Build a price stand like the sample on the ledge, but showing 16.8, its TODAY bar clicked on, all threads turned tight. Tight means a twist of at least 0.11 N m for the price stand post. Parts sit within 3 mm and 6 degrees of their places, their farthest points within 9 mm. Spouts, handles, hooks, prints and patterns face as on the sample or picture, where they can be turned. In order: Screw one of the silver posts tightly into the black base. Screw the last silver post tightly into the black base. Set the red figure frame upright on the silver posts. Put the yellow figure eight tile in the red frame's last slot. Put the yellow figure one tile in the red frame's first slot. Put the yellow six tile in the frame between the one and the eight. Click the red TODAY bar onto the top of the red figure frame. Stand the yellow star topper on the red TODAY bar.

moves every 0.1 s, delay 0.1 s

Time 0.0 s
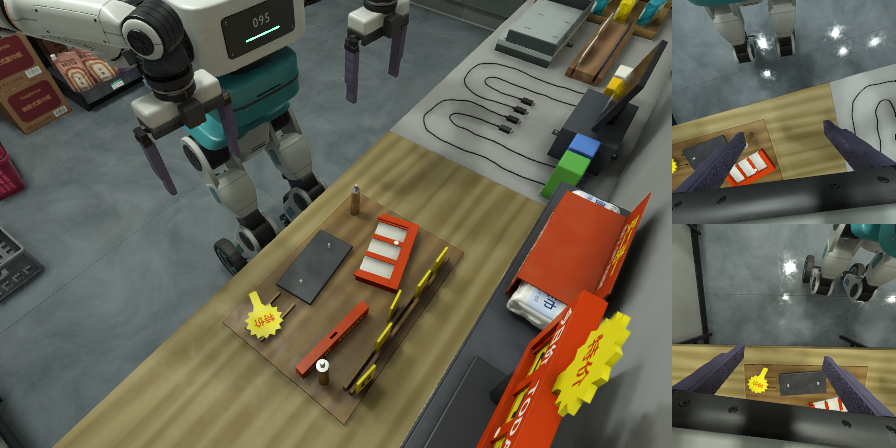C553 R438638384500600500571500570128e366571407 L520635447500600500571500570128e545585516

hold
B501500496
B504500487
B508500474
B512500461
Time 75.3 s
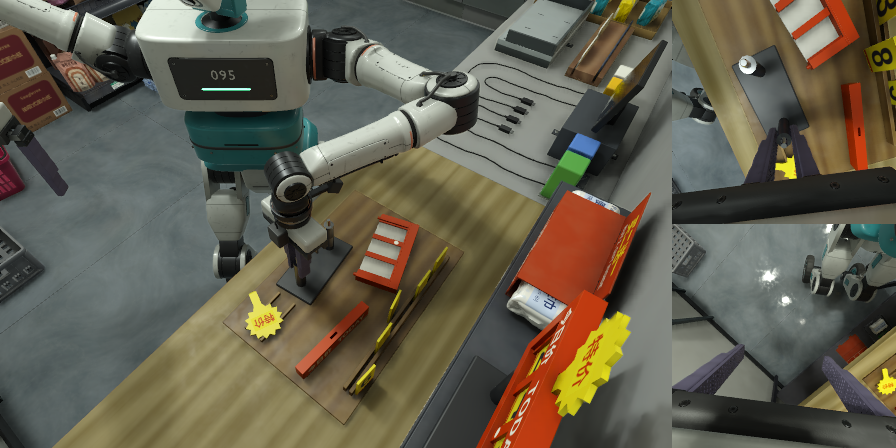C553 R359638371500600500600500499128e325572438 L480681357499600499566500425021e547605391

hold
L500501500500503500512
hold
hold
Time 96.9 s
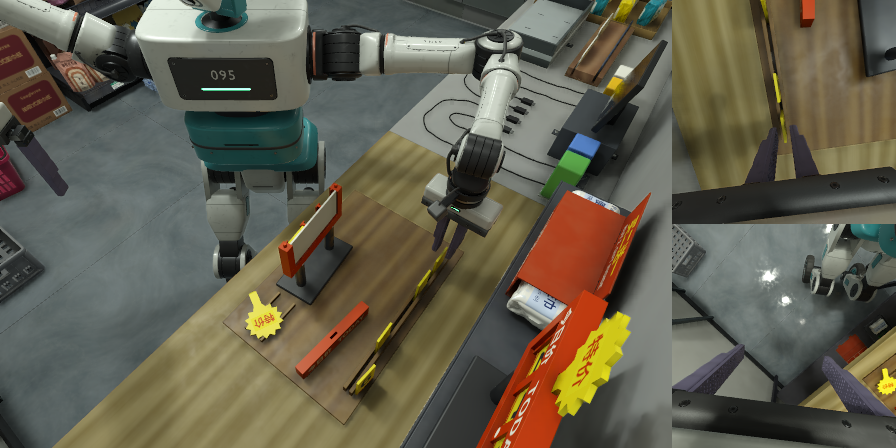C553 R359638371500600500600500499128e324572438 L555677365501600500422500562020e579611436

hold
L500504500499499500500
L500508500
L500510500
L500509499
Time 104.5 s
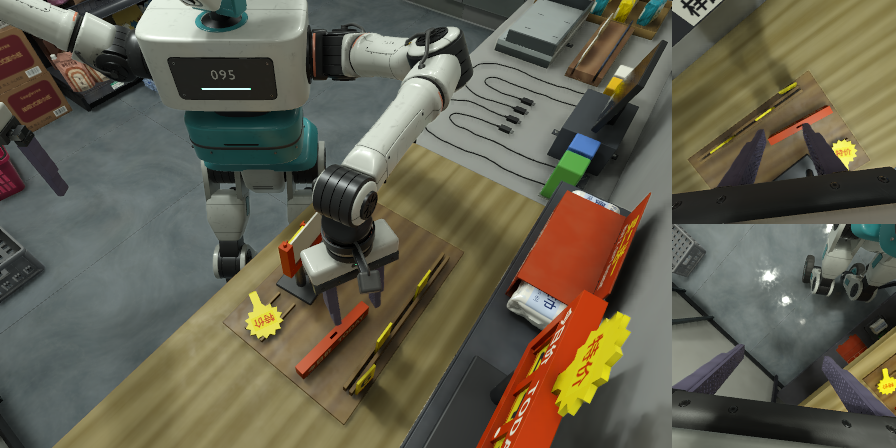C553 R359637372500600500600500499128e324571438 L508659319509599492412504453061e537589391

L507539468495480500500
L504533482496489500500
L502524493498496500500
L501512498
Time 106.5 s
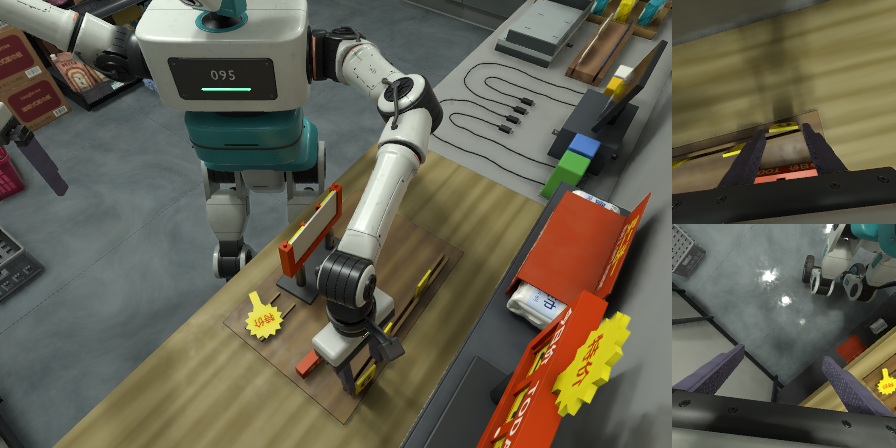C553 R359638371500600500600500499128e325572438 L511681305513598487430500429061e528601382

L499500500
hold
L500500500500500500494
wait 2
L500492500
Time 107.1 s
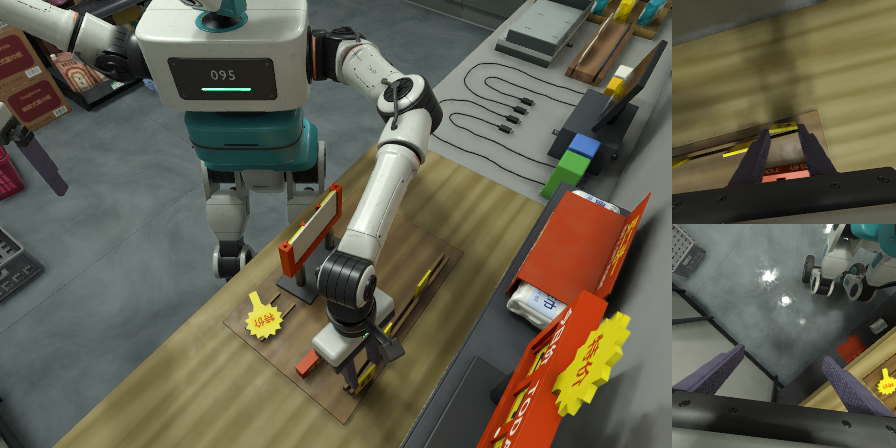C553 R359638371500600500600500499128e325572438 L511681305513598487430500429045e528601382

L500481500500501500500
L498468504502509500500
L497461509504519500500
L495463515505528499500
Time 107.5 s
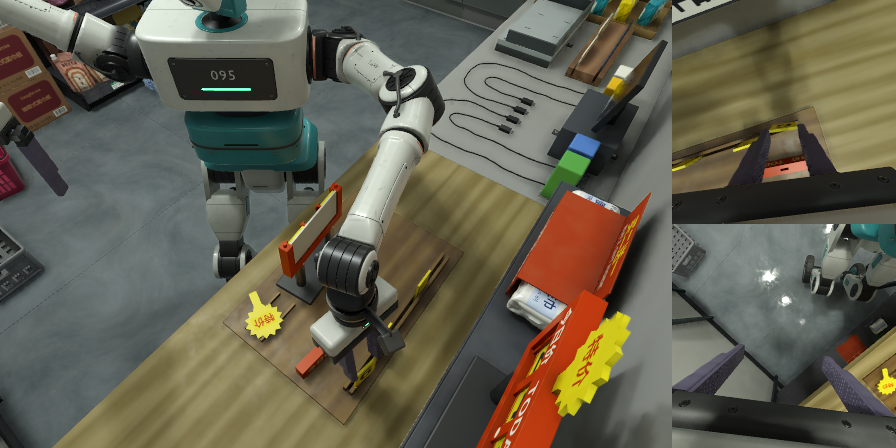C553 R359638371500600500600500499128e325572438 L510671306512599488423501436045e529598384

L493469520506534499500
L491473524507537500500
L491476526507537501500
L491478527506537501500
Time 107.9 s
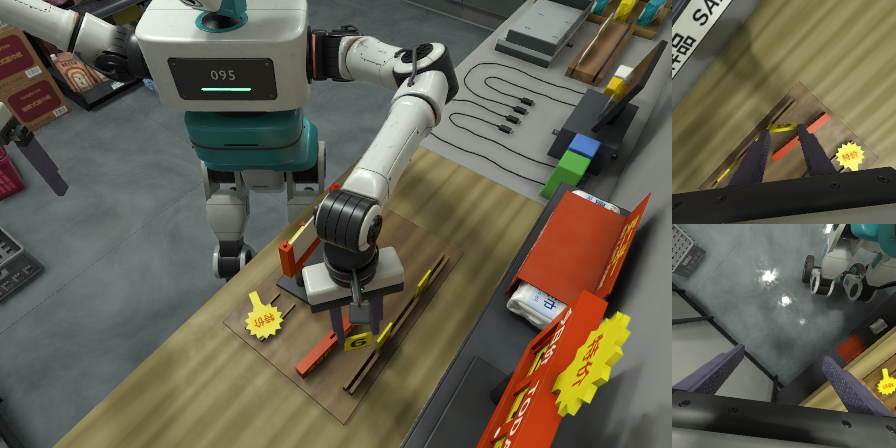C553 R359638371500600500600500499128e325572438 L507658315507599492402505483045e533591388

L490479528505538501500e513489512
L490480529505538502500e513490513
L490479528504537503500
L490480528504537503500
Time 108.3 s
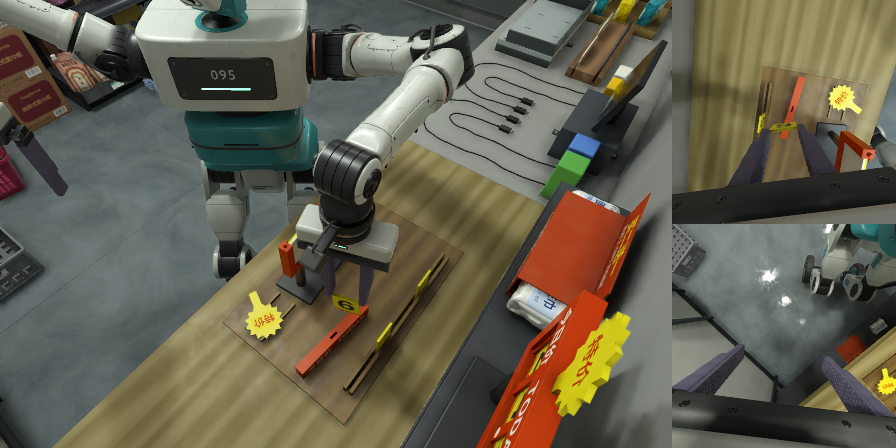C553 R359638371500600500600500499128e324571438 L503648327501600496408503540045e540587394

L490480529503538503500
L490479529502538503500
L490479528502537504500
L489480528502537504500
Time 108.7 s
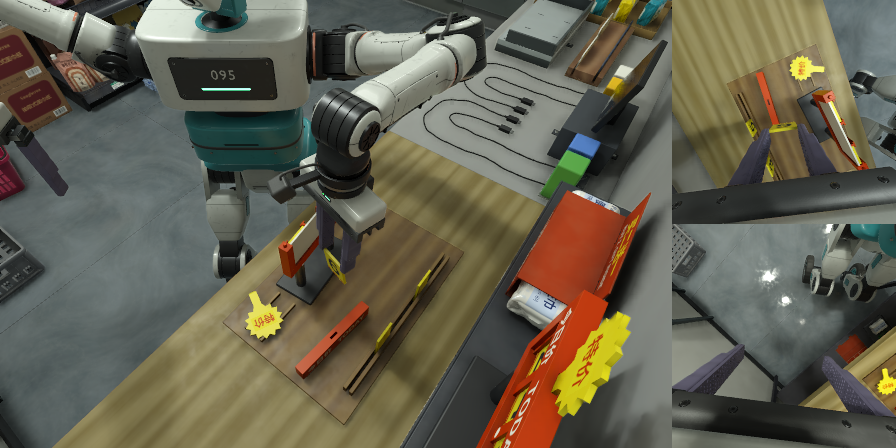C553 R359638372500600500600500499128e324572438 L498639340496600500445498583045e546585398

L490480528501538504500e507496508
L490480529500538505500e507496508
L490480529500537506500
L489483530500537506500
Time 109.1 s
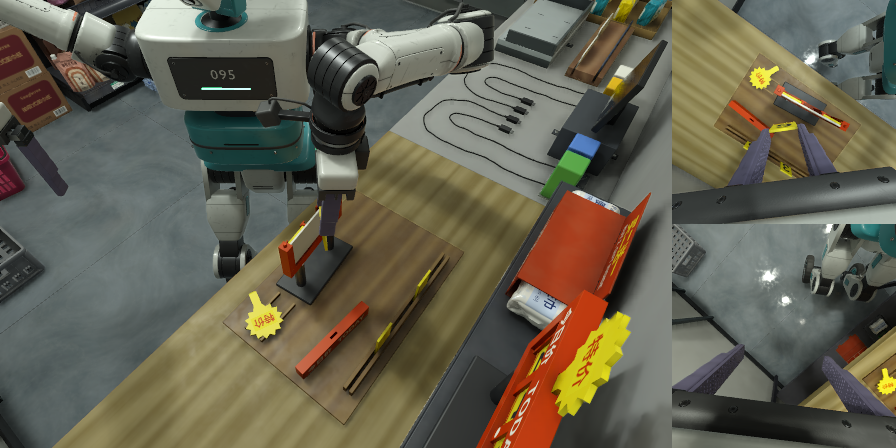C553 R359638371500600500600500499128e324571438 L494630353490599504499496600045e549584402

L489487530499536505500
L491498527499529505500
L493510522500521504500
L496517512500513503500
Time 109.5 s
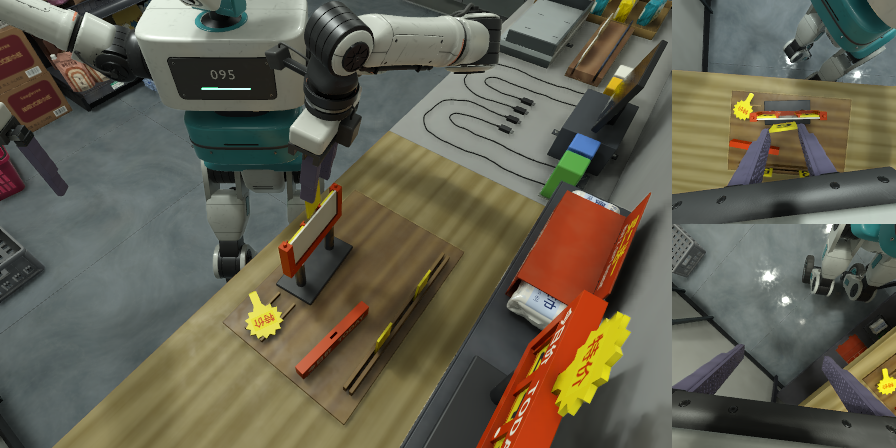C553 R359638372500600500600500499128e324571438 L490627365486599508546499589045e553586404

L498517504e505506502
L499511501500501500500
hold
L500500500500500500500
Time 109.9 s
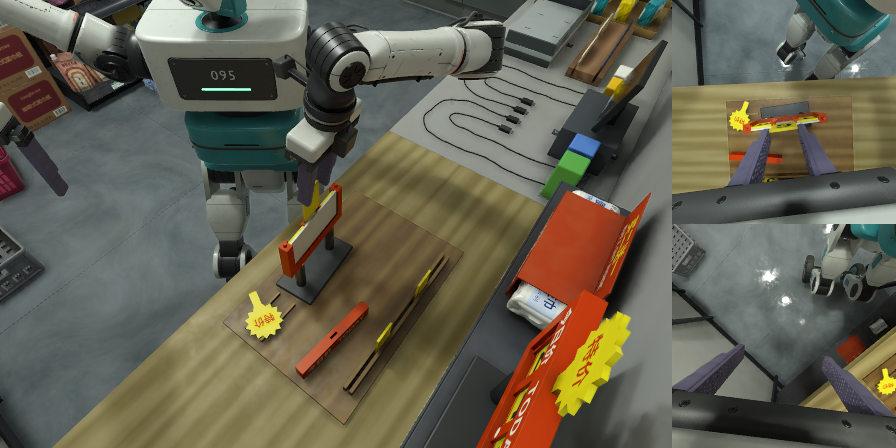C553 R359638371500600500600500499128e324572438 L489633367485598510554500584045e556589405

hold
hold
L500502500
L500505500
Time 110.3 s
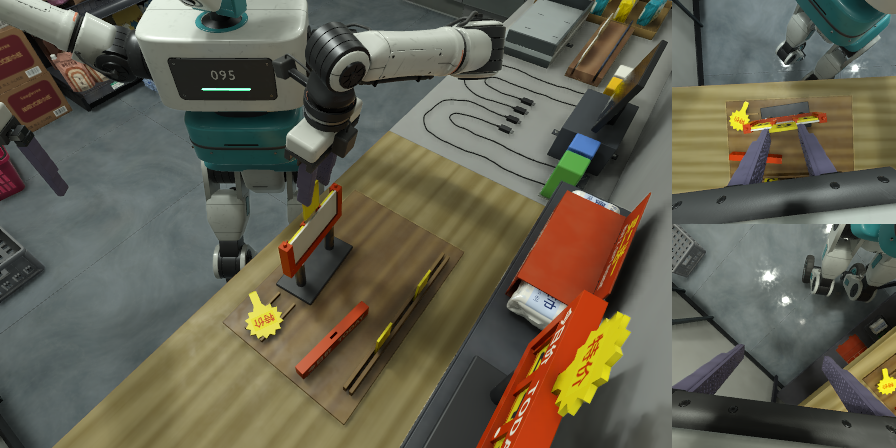C553 R359638371500600500600500499128e325572438 L489633367485598510554500584045e556589405

L500509500
L500513500500500501500
L501517500
L500518500
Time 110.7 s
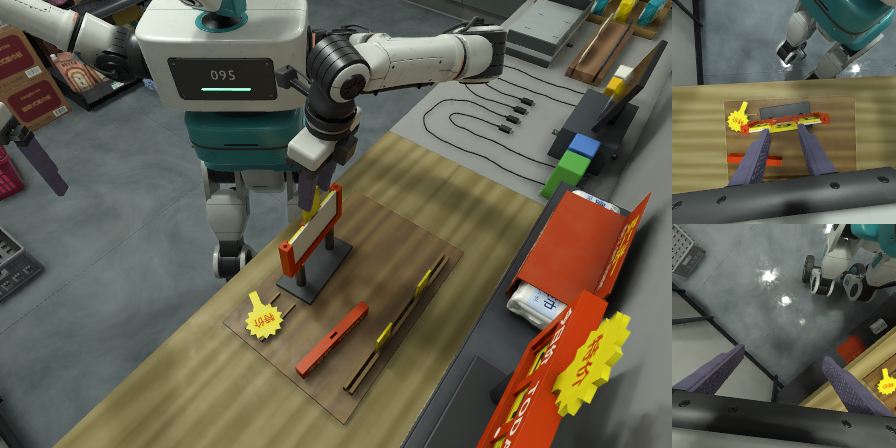C553 R359638371500600500600500499128e325572438 L489638367484598510553500584045e557591405

L500519500
L500519500
L500517500
L500514500
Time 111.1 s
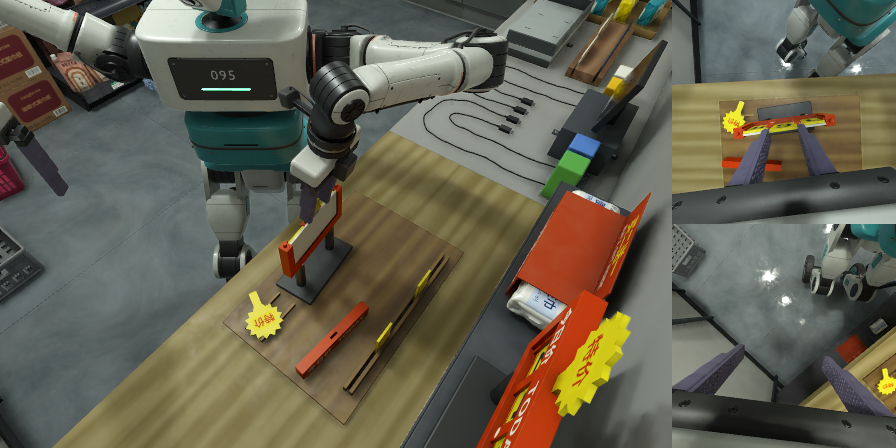C553 R359638371500600500600500499128e325572438 L489646367484598510554500584045e559595405

L500511500
L500507500
hold
hold
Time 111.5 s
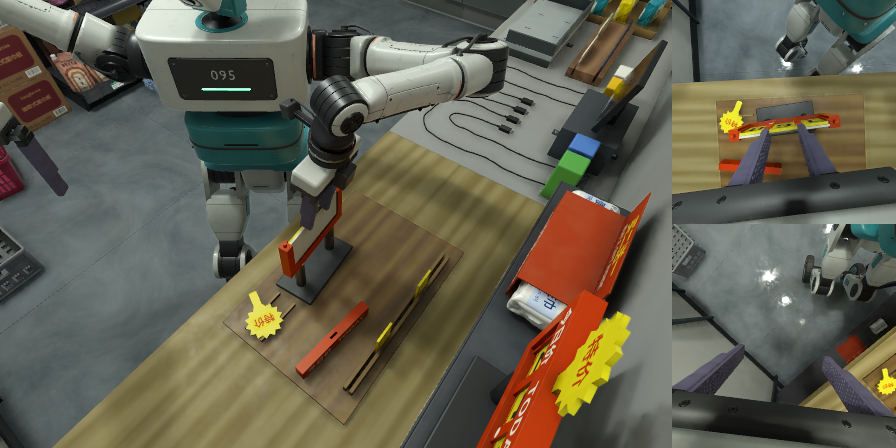C553 R359638371500600500600500499128e325572438 L489650367484598510554500584045e559597405

hold
L500500500500500500510
L500500500500500500509
hold
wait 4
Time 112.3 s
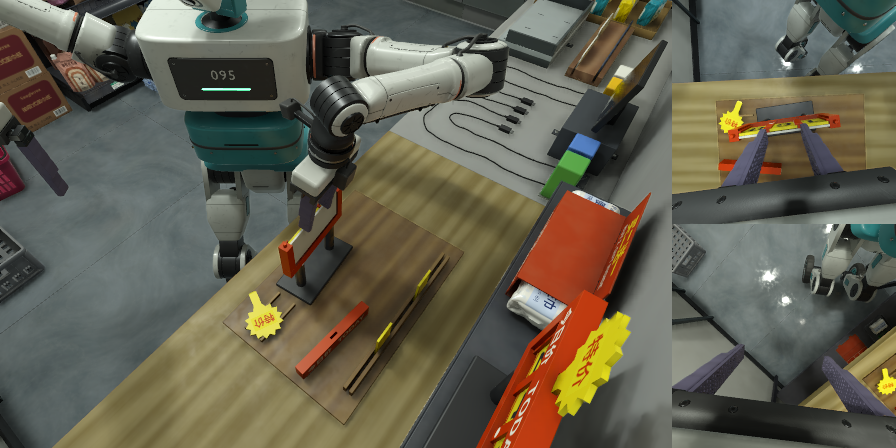C553 R359638371500600500600500499128e325572438 L489650367484598510554500584054e559597405

hold
L501492499e498493501
L503484497500498499486
L505480492501494498500
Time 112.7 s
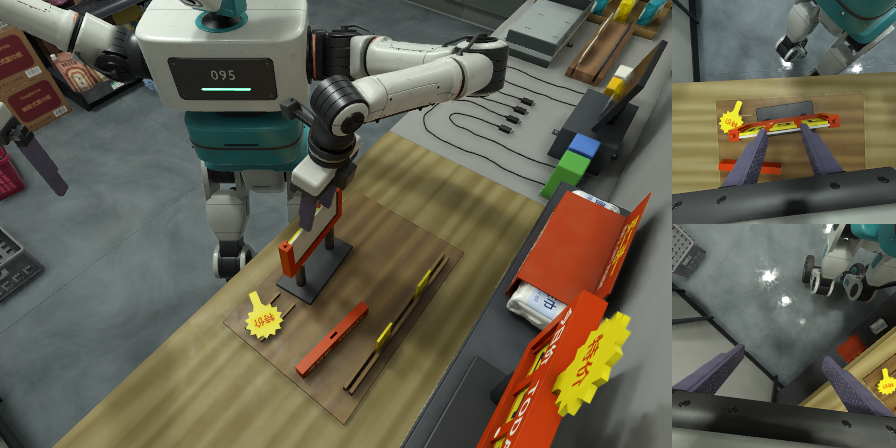C553 R359638371500600500600500499128e325571438 L489649367484598510554500584054e559596405

L506483485501489498500
L506497475501482496500
L507514468501475495500
L507528462501469494500
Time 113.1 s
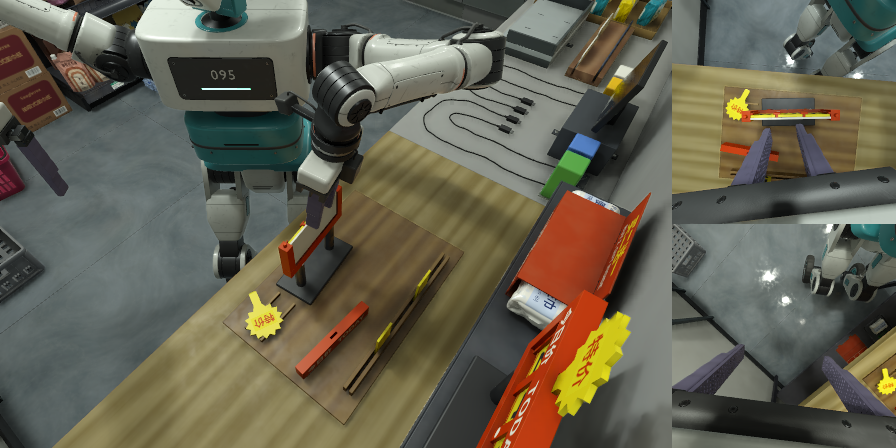C553 R359638372500600500600500499128e324571438 L492643360486599509538497592040e556593403

L508535458501465493500e484503484
L507538457501464494500
L507538457499464494500
L507540459498463494500
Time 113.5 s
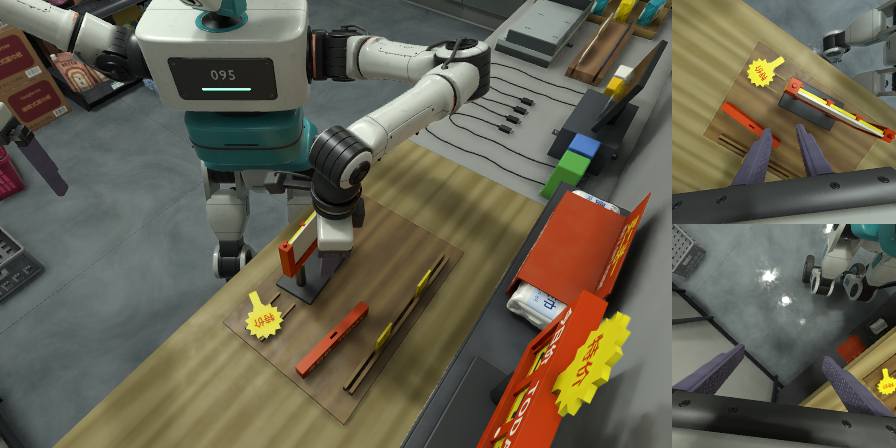C553 R359638371500600500600500499128e324572438 L495657343492599506488493599040e549595396

L506542463498464494500
L505545472498468495500
L504544481497473496500
L502534490498484498500
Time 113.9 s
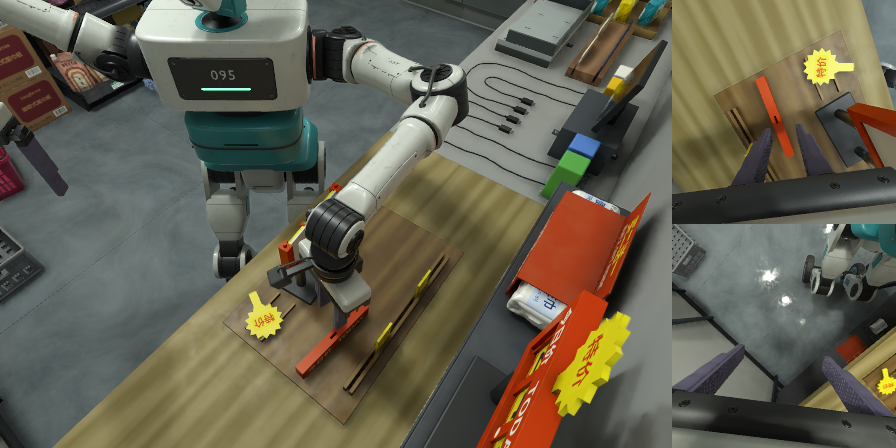C553 R359638371500600500600500499128e325571438 L497675327499600502439497579040e540601388

L500523497499494500500
L500511499
L500503500
hold
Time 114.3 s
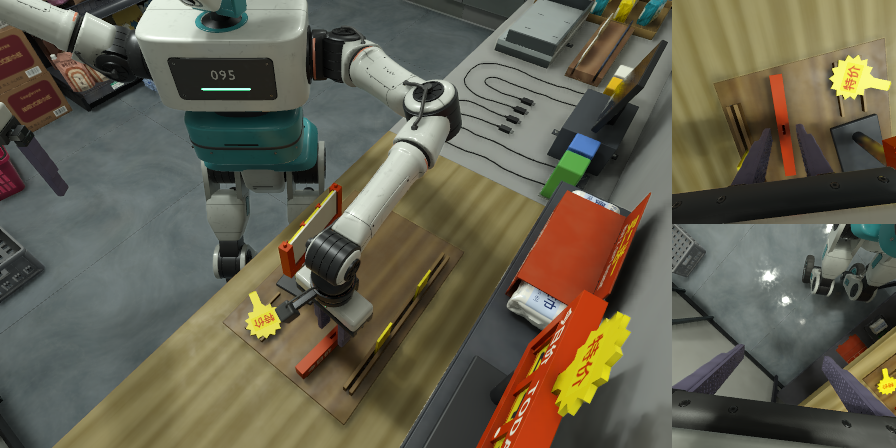C553 R359638371500600500600500500128e324571438 L498686325500600501428500569040e539606386

hold
L500503500e499498500
L499508500499500500500
L499514499
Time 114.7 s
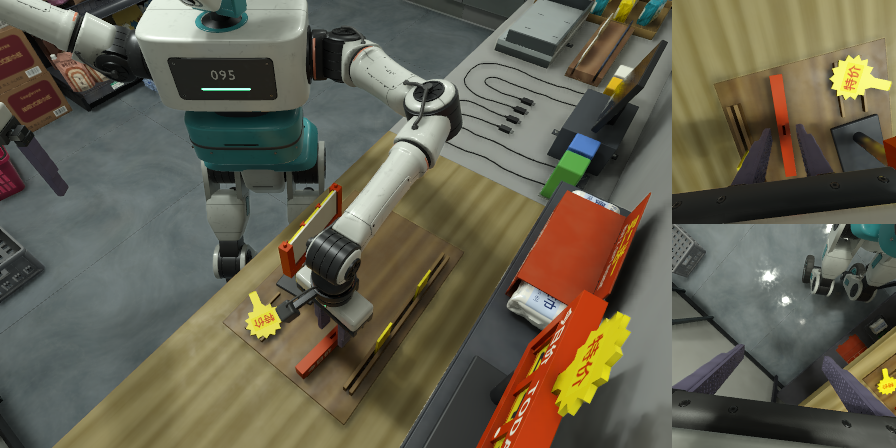C553 R359638371500600500600500499128e324572438 L498687325500600500428500569040e539605386

L500519500
L500517500
L500511500
hold
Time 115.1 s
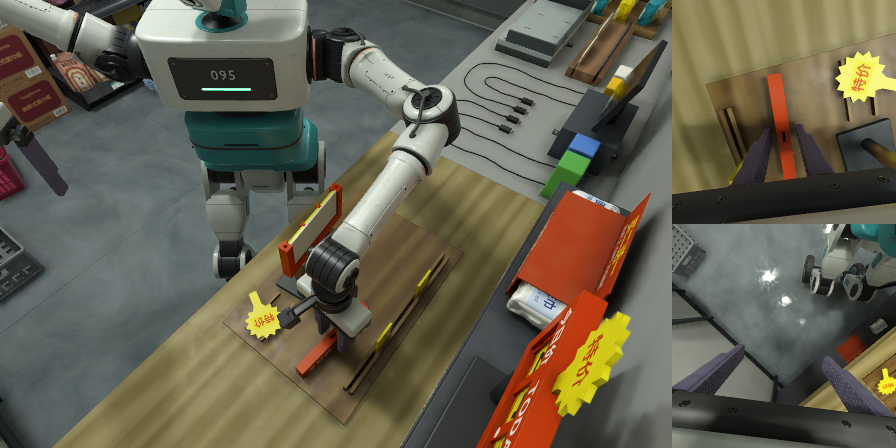C553 R359638371500600500600500499128e325572438 L498694325500600500428500569040e538608385

hold
L500500500500500500460
hold
hold
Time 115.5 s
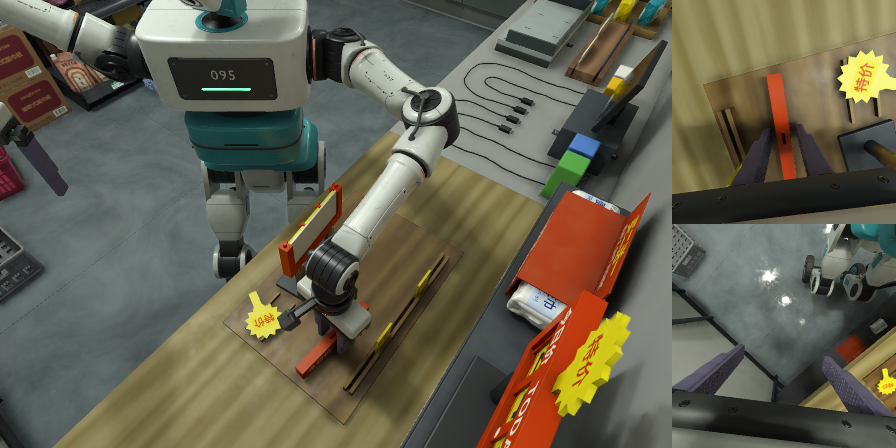C553 R359638371500600500600500499128e325572438 L498695325500600500428500569040e538609385

hold
hold
hold
hold
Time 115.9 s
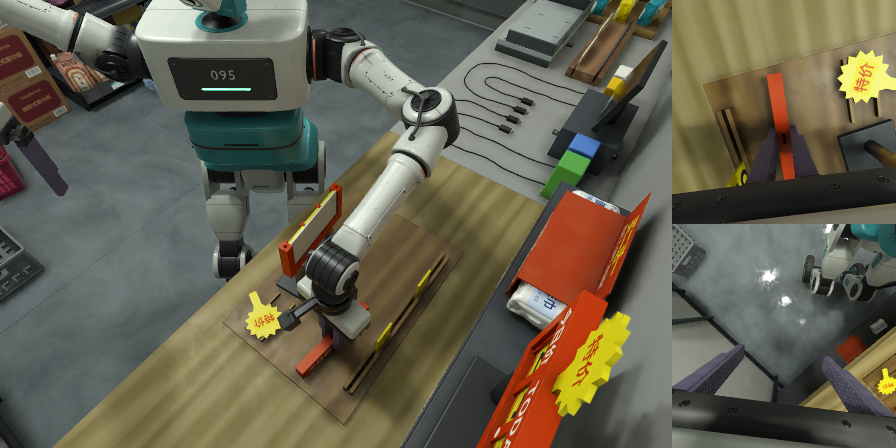C553 R359638371500600500600500499128e325572438 L498695325500600500428500569020e538609385

hold
L500492500
L500482500500502500500
L498468500500509500500
L495457501500517500500
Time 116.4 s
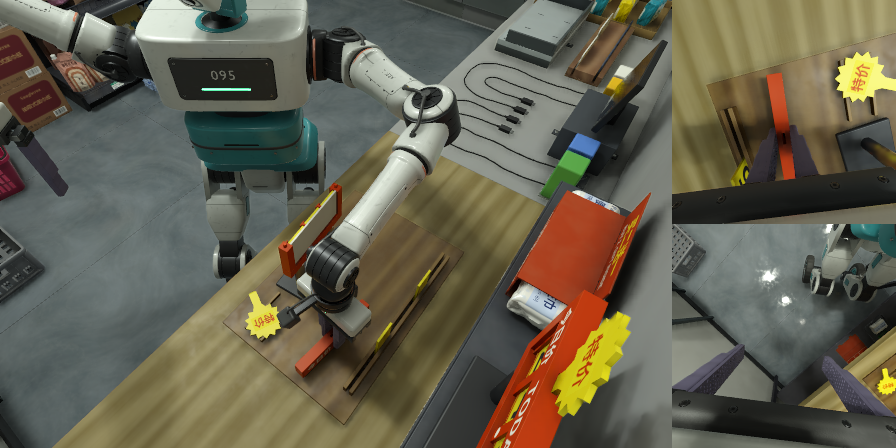C553 R359638371500600500600500499128e325572438 L498691325500600500429500570020e539607386

L492455503500526500500
L490459503501534500500
L488462503501537499500
L487463504500537500500e492484501
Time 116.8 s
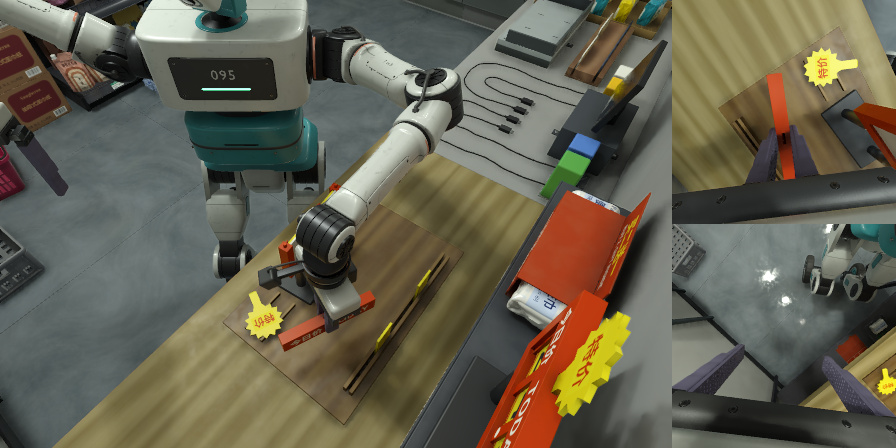C553 R359638372500600500600500499128e325572438 L495673325500600499460500592020e538600387

L487464506500537500500e492484501
L487464507500537500500e492486501
L487464509501537500500
L488465511501538500500
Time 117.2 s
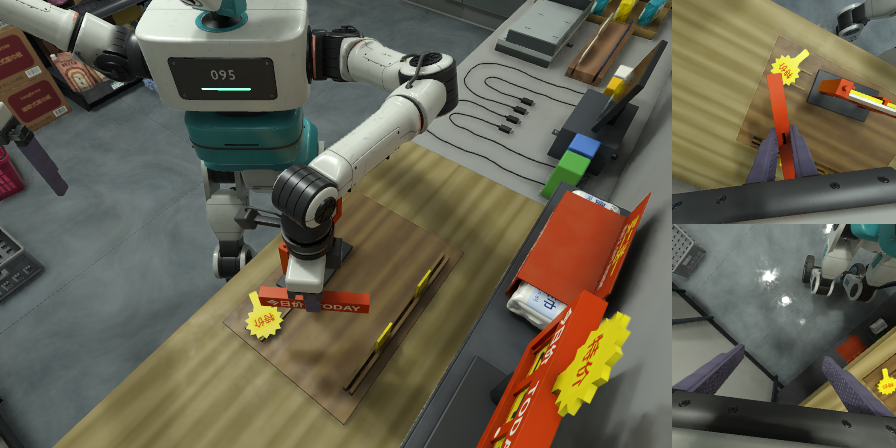C553 R359638371500600500600500499128e325571438 L489656328500600499515501599020e535594388

L489466514500538500500
L491467518500537500500
L494470524500537500500
L497474528501537500500
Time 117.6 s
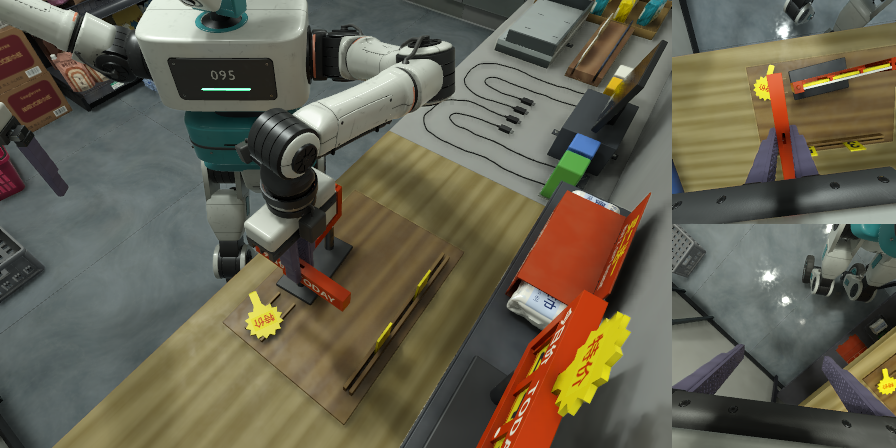C553 R359638371500600500600500499128e325572438 L484641334500600500567500575020e533589389

L500478531501537500500e512491511
L502482534501537500500e515491514
L504486537501538500500e518490517
L506491537501538500500e520494517
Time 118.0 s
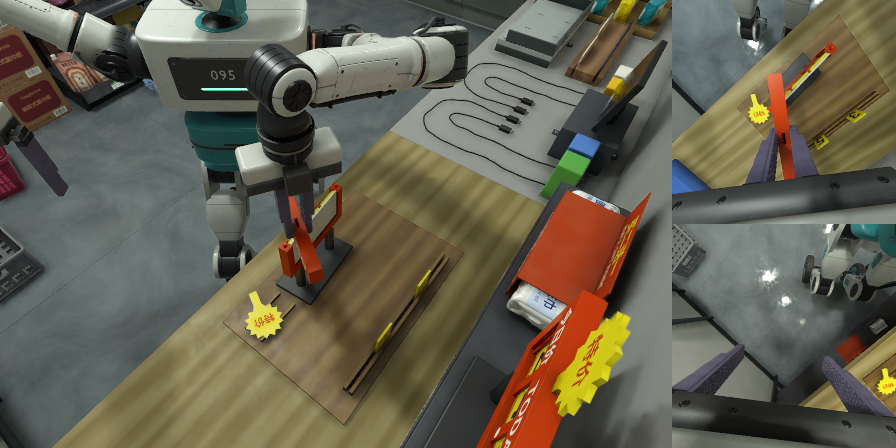C553 R359638371500600500600500499128e324572438 L484631348500600500596500527020e539585394

L507501536501537500500e521503514
L507511534501536500500
L505524526501532500500
L503533518501527500500
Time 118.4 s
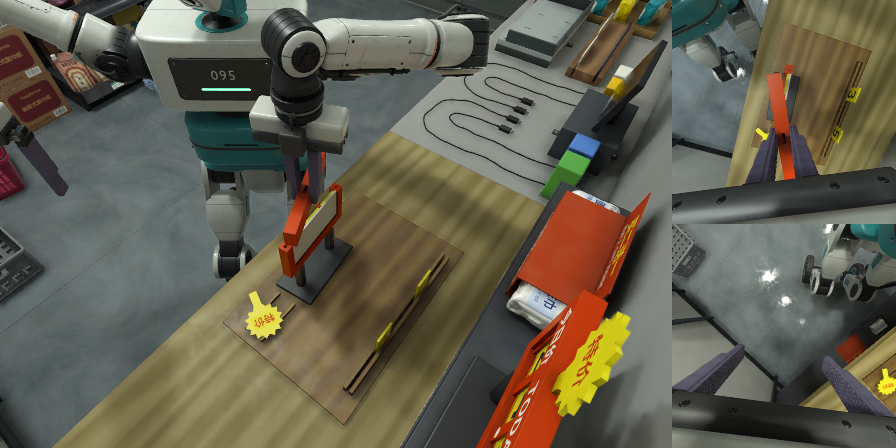C553 R359638372500600500600500499128e324572438 L487631363500600500596500471020e548586401

L502531509501516500500
L501522503500506500500
L500511500
hold
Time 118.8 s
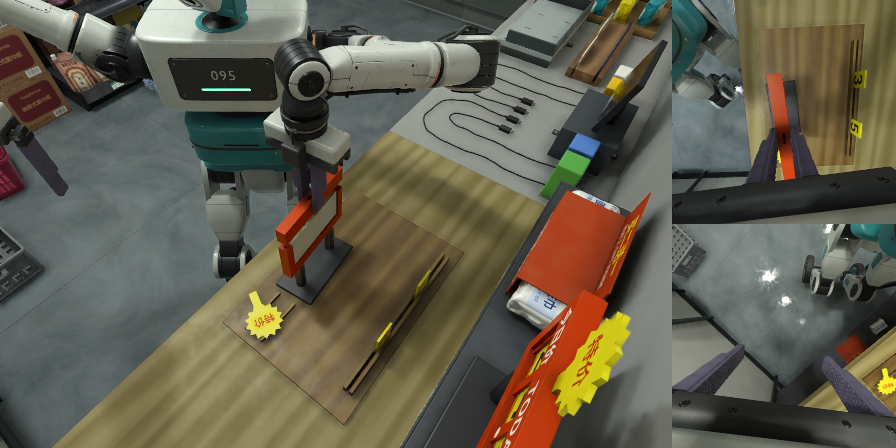C553 R359638371500600500600500499128e325572438 L488643368500600500584500446020e553593401

L500500500
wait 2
L500501500
L500503500
L500506500
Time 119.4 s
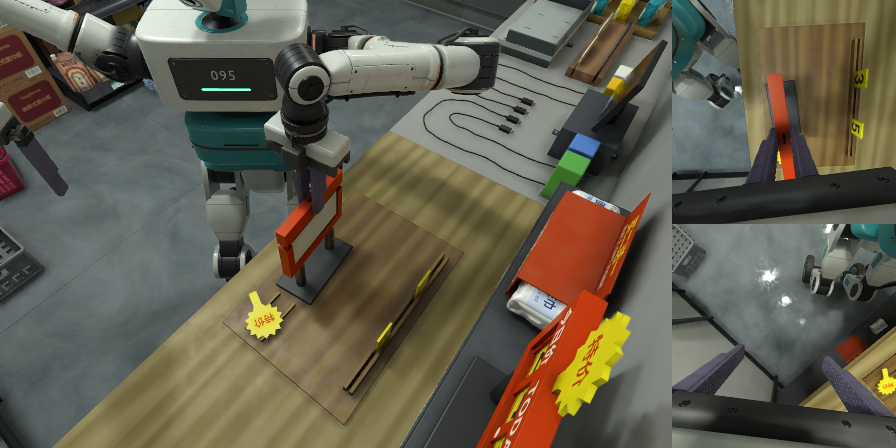C553 R359638371500600500600500499128e325572438 L488644368500600500585500447020e553593401

L500507500
L500506500e502499502
L500504500
hold
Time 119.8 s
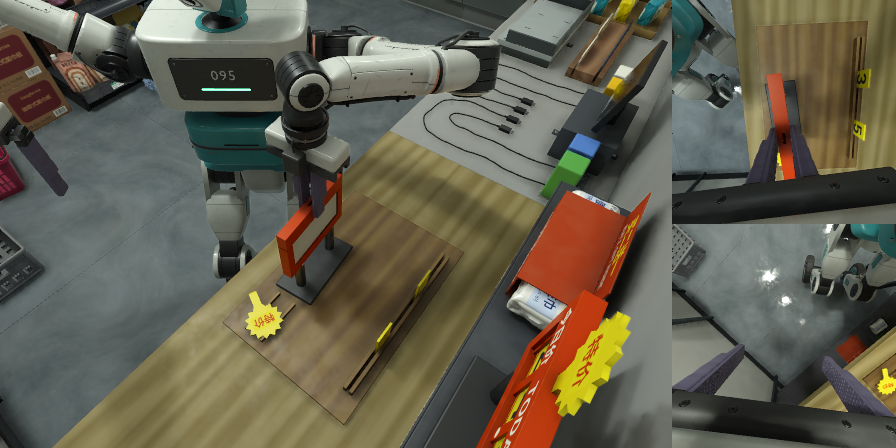C553 R359638371500600500600500499128e325572438 L488647368500600500585500447020e554594401

hold
L500504500
L500506500
L500509500
L500512500
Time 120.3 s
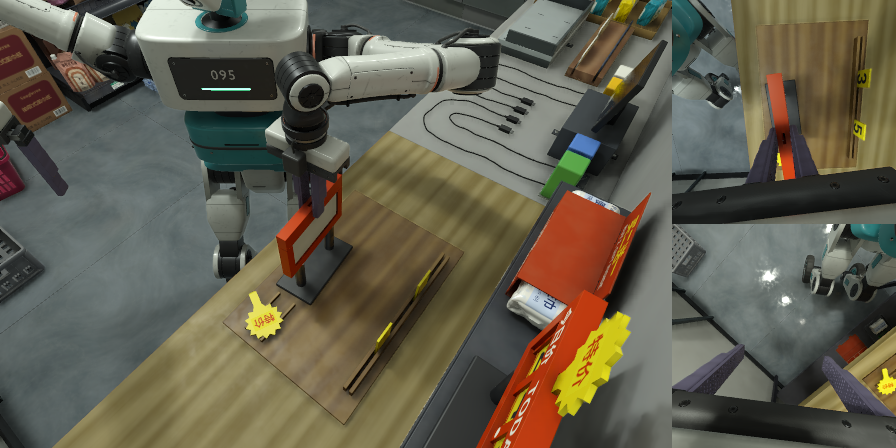C553 R359638372500600500600500499128e325572438 L488647368500600500585500447020e554594401

L500514500
L500516500
L501517500
hold
hold
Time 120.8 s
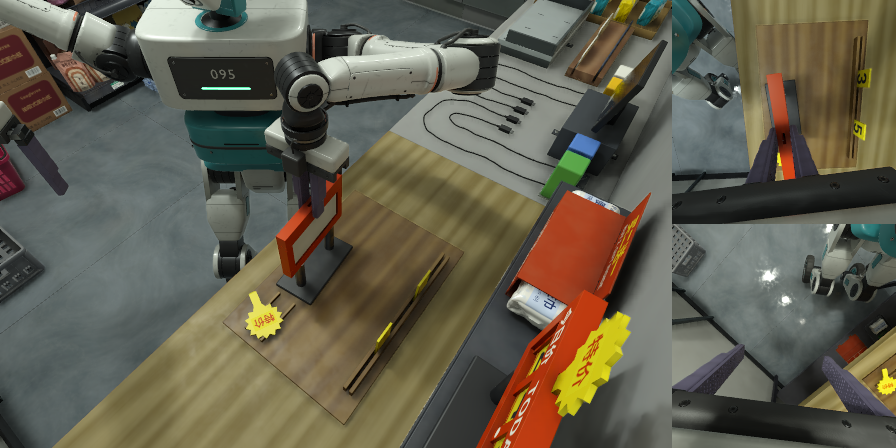C553 R359637372500600500600500499128e324572438 L487647368500600500585500447020e554594401

L500512500
L500507500
L500504500
L500501500500500501515
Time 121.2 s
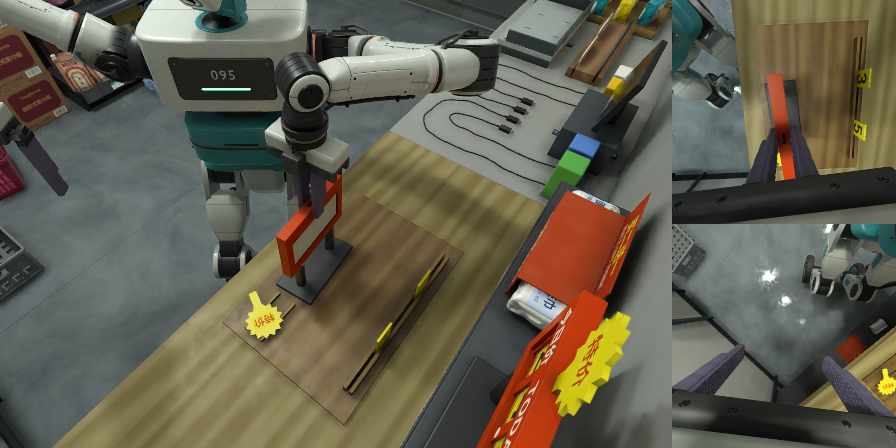C553 R359638372500600500600500499128e324572438 L488647368500600500585500447020e554594401

hold
L500500500
hold
hold
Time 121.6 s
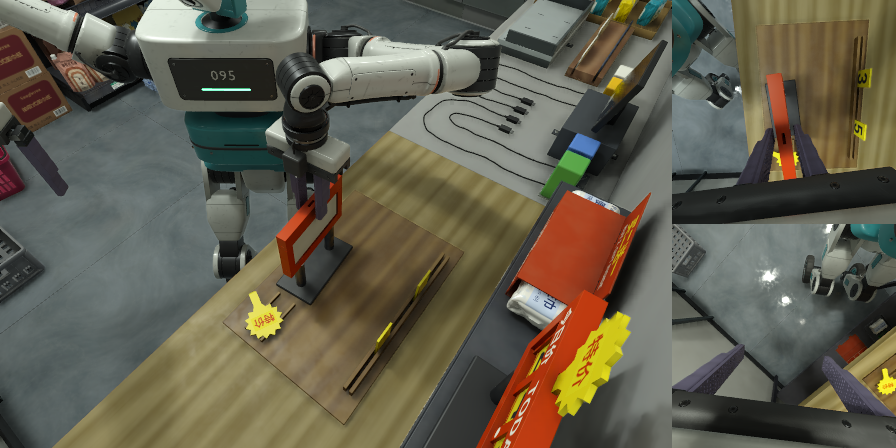C553 R359637371500600500600500499128e325572438 L488647368500600500585500447035e554594401

hold
hold
hold
hold
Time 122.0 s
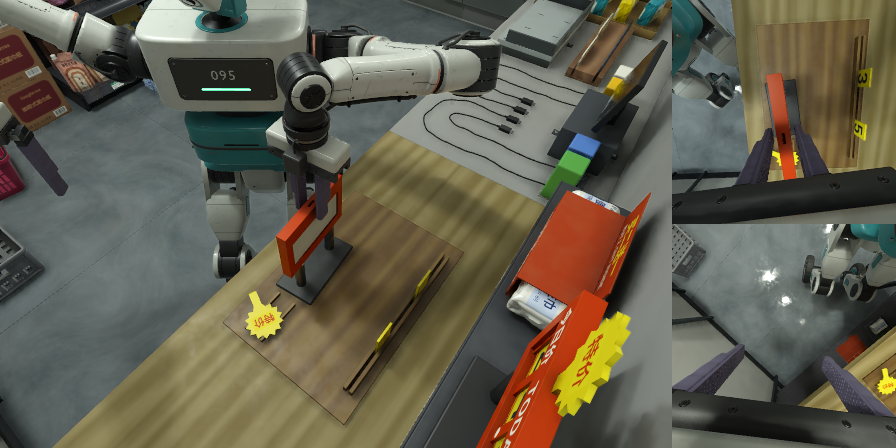C553 R359637371500600500600500499128e325572438 L488647368499600500585501447035e554594401

L500492500
L500481500
L498472497
L495470493500500500540e487484497
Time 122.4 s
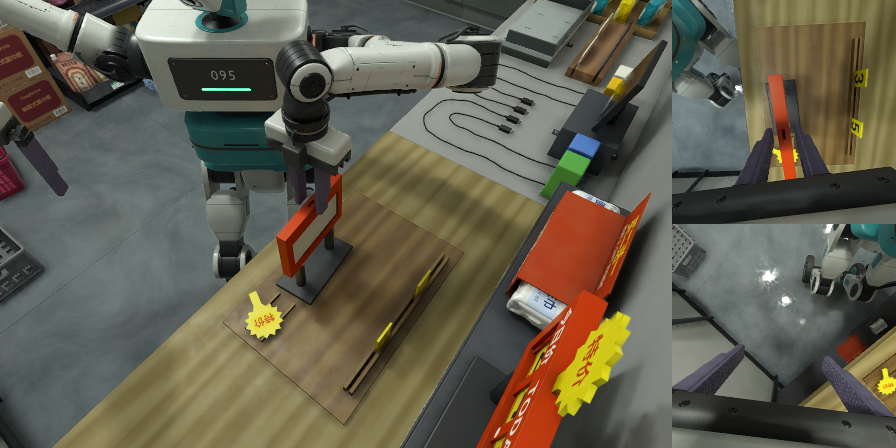C553 R359637371500600500600500499128e325572438 L488643368499600500585501447035e554593401

L488483483500500499540
L481499473500500499540
L472513462500500500540
L466520456500498501540
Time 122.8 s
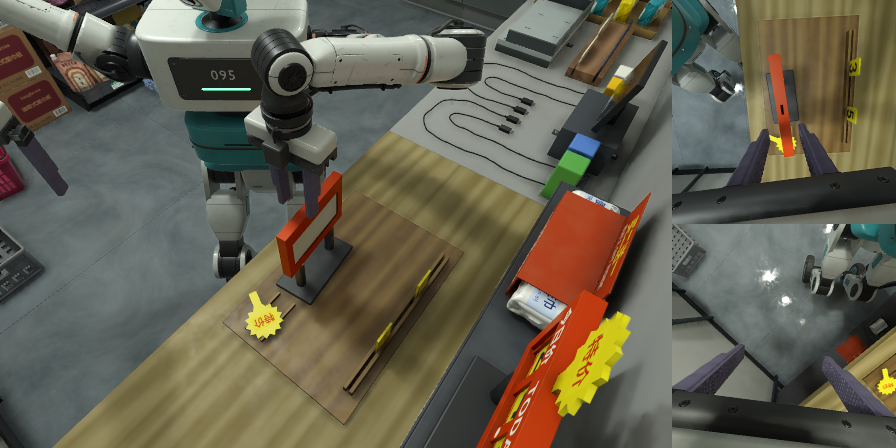C553 R359637372500600500600500499128e325572438 L483636361500600500584500446047e546588397

L462520456503489504525
L461518458507479508500e459510477
L464517461510471510500
L467518465513466510500
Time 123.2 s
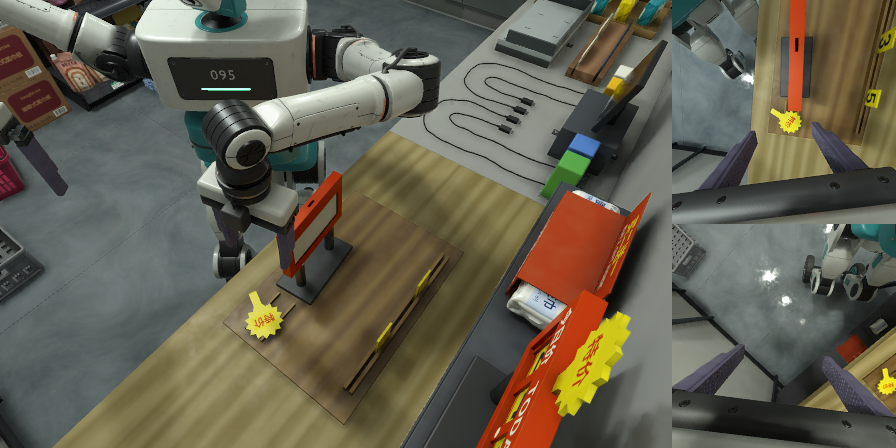C553 R359637371500600500600500499128e325571438 L465645341492599508594511466094e528592385

L474525472515466509500
L482532480516467507500
L494539491518467506500
L503543501520468505500
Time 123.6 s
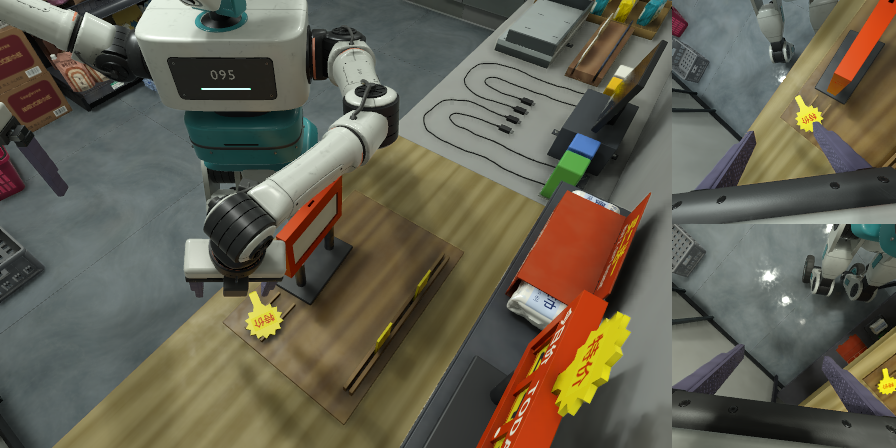C553 R359638371500600500600500499128e324571438 L455657330472593523595523520094e513602379

L510544507523468504500
L512543511524470503500
L511544511523474502500
L509543510520479501500
